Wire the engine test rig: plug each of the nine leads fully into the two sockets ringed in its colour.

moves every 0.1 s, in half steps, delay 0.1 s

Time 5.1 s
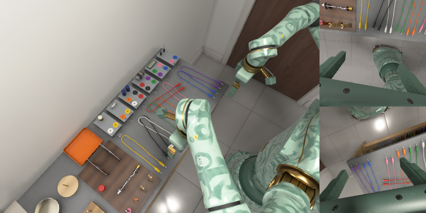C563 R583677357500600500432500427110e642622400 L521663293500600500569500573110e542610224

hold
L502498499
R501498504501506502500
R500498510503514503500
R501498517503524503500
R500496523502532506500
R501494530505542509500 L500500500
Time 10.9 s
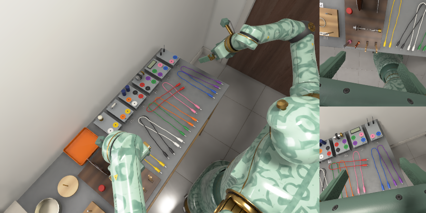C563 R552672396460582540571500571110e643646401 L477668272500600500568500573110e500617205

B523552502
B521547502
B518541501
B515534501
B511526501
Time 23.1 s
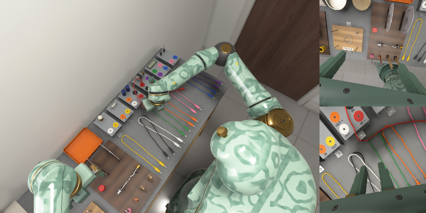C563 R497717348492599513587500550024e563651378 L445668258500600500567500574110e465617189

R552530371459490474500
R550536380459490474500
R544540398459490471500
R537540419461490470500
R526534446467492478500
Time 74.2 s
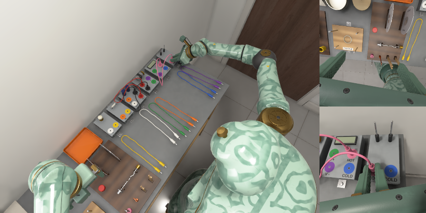C563 R518730437433570525535500594010e614671387 L445668257500600500567500574110e463619188

R499520498
R499508498
R499498498
R499494498
hold
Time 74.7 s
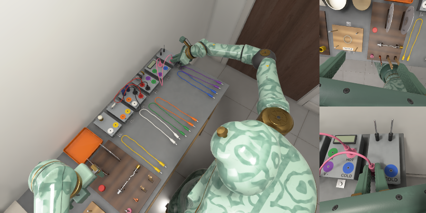C563 R518731437434571525535500594010e614670387 L445668258500600500567500574110e463619188

hold
hold
R502498499500500500500
hold
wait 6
R502498499500500500510
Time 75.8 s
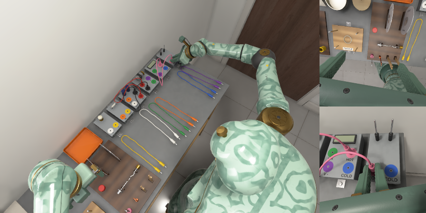C563 R518731437435572525535500594010e613670387 L445668258500600500567500574110e463619188

hold
hold
R507488497
R519470492501500502503
R532456485497502493500
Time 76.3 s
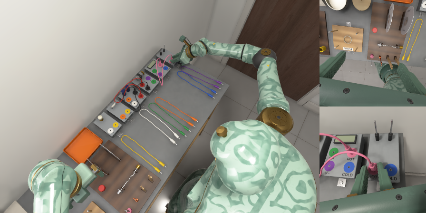C563 R519729437435572525535500594023e614670387 L445668258500600500567500574110e463619188

R542450479490506478500
R552452469485508466500
R563458454483510460500
R576468444481512457500
R581482435478512456500
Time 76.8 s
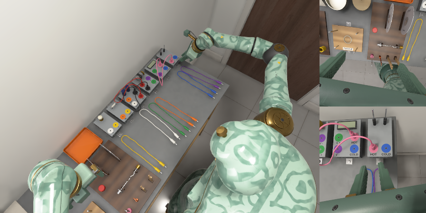C563 R533717428457588520541500591023e621661385 L445668258500600500567500574110e463619188

R582494429478512456500
R584504425478510456500e513480494
R584514422476510458500e507484497
R582520424475512459500
R578528427473512457500
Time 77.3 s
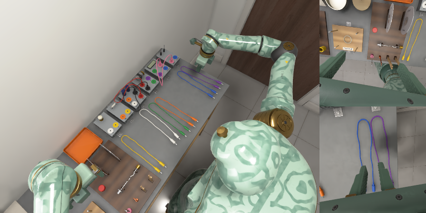C563 R555718409495600503551500586023e626656383 L445668257500600500567500574110e463619188

R570532431473510457500
R561536438472510459500
R553538447470512460500
R540534463474510464500
R524526478480506472500
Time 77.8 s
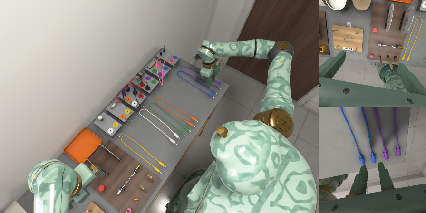C563 R572728393531592477560500580023e623656385 L445668258500600500567500574110e463619188

R511514488489504483500
R505506493495502494500
hold
R500498500
hold
hold
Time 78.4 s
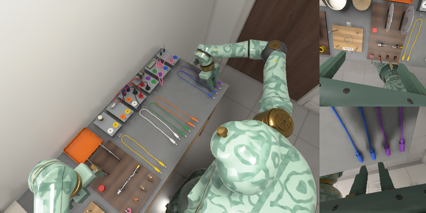C563 R574730391539586469562500579023e618657386 L445668258500600500567500574110e463619188

R509514498493502488500
R513530497484504477500
R512538498479504473500e439528510
R507538499480504475500e441536506
R504532499489502486500e460532504
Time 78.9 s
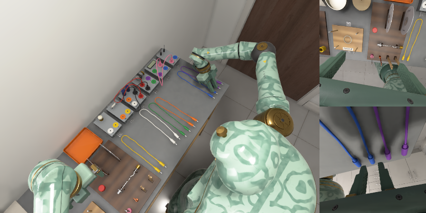C563 R576737390552574457564500577023e609660388 L445668258500600500567500574110e463619188

R502520499e488524502
R502510499500500500500e500512500
hold
hold
R503502500500500500476
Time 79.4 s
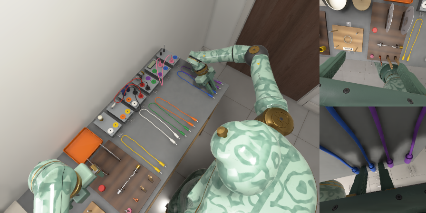C563 R577741390554570454564500577023e604666388 L445668257500600500567500574110e463619188

hold
hold
hold
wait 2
R498482501509498511500
R494462505518494522500
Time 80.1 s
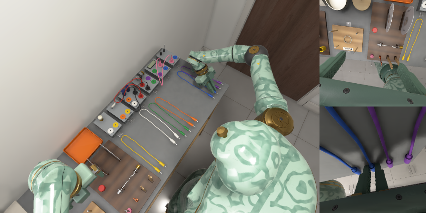C563 R577741390554571455564500577010e604666388 L445668258500600500567500574110e463619188

R485444517525492531500
R475434530527490537500
R464432544530490540500
R457438555528490541500
R450444566528488541500
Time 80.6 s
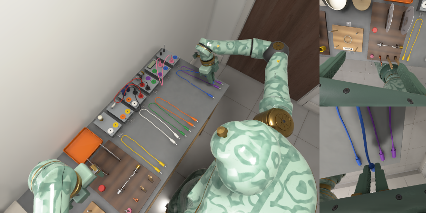C563 R570724399529594480557500582010e620658386 L445668258500600500567500574110e463619188

R445450572528488541500
R442456578527490543500
R439462580525490544500
R437472581525488544500
R437482579525488544500
